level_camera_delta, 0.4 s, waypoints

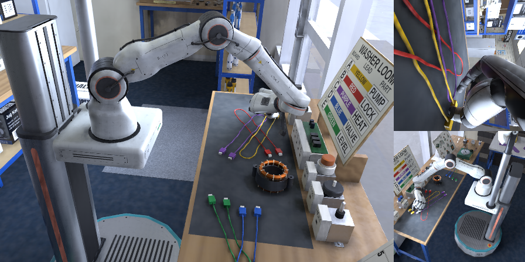R 322 685 1281, 30 64 71, -90 -6 43, 22, tips 21 36 176, 21 97 178, 9 61 106, -14 57 94, -30 56 84. Base. Camera 1555, 1 52 85, 100 -3 0

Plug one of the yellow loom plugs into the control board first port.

R507502513500500500501t500500500i500500500m500500500r500500500l500500501 B500500500
